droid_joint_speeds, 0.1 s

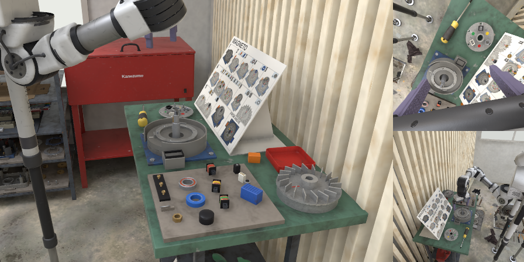R joints 19 112 -69 113 -63 100 -47, 534 274 279, 2 -1 -100, 54 84 0, 110. Torso joints 663. Base. Camera 636 -888 519, 1 90 -43, 100 0 2

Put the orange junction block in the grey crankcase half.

[0.42, 0.14, -0.11, 0.13, 0.06, -0.16, 1.11, 0.00, 0.000, 0.000, 0.000, 0.00]
